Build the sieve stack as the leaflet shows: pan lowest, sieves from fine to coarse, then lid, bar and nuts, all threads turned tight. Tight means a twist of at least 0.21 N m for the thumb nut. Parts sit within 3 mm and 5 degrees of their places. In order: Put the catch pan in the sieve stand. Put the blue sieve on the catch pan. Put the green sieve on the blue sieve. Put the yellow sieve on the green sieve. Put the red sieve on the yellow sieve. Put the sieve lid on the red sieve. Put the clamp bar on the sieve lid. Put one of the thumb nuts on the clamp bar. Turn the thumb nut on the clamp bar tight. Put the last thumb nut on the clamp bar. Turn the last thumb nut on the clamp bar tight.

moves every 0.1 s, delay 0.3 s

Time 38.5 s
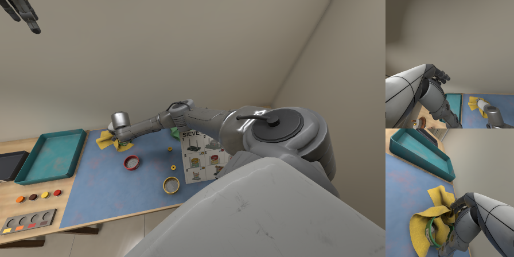C552 R392679380506599514408500539091t510497634i525605635m507604635r489605631e495599348 L403526359500600500569500427104t509510633i525388635m506387635r489387631e389509263 E457552

R502499499
R503499499
R502499499
hold
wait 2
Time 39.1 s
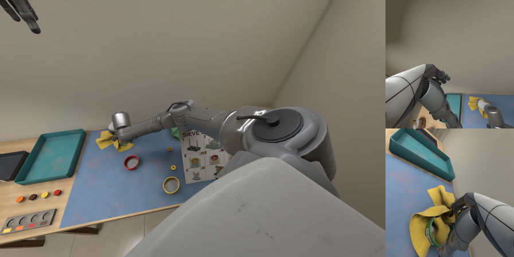C552 R392679380506599514408500539091t510497634i525605635m507604635r489605631e495600348 L403526359500600500569500427104t509510633i525388635m506387635r489387631e389509263 E457552

R502504498
R503509497
R503514497
R502515498t500501500i500497500m500498500r500499500e490504490
R501513499t501504500i500494500m500495500r500495500
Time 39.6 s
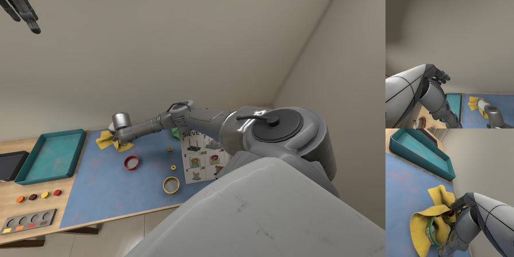C552 R392681380506599514408500539091t510497634i525605635m507604635r489605631e495601347 L403526359500600500569500427104t509510633i525388635m506387635r489387631e389509263 E457552

R501509499t501504500i500494500
Rt501504500i500494500m500495500r500495500
Rt501504500i500494500m500495500r500495500
Rt501504500i500494500m500495500r500495500
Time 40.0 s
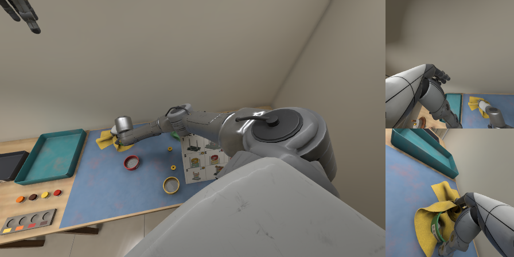C552 R393687380506599514408500539082t510501634i525599635m507600635r489601631e493602344 L403526359500600500569500428104t509510633i525388635m506387635r489387631e389509263 E457552

Rt500499500i500499500m500495500r500495500
Rt500505501i500497501m500499500r500494500
Rt501515501i499493501m500498500
Rt501524500i499488500m500496500
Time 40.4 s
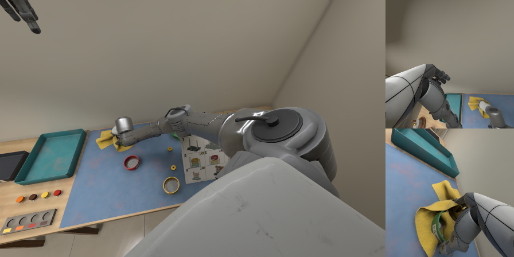C552 R393687380506599514408500539077t511502634i525595635m507596636r489596631e493603344 L403526359500600500569500427104t509510633i525388635m506387635r489387631e389509263 E457552

Rt501524499i499487499m500494499
Rt501523499i499486499
Rt501522499m500493499
Rt501522499
Rt501522499
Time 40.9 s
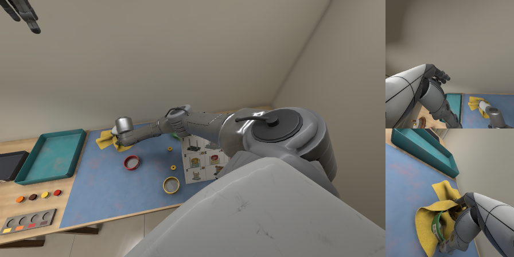C552 R393687380506599514408500539075t511505634i525595635m507596635r489591631e493603344 L403526359500600500569500428104t509510633i525388635m506387635r489387631e389509263 E457552

Rt501522499
R501492498500501500500t501522499
R502484498500503500500t501522499
R506474499500508500500t501522499
R512468500500514500500t500522499
R519464500500518500500t500522499
R527465500500519500500t500522499e521495515
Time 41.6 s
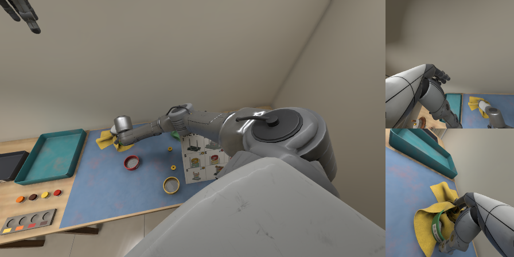C552 R394682380507599513410500544075t511505634i525595635m507596635r489591631e496601347 L403526359500600500569500427104t509510633i525388635m506387635r489387631e389509263 E457552

R534467501499520499500t500522499e524495516
R539469501499520499500t500522499e526496514
R543471501499520499500t500522499e528498512
R546472502500520499500t500522499e529498511
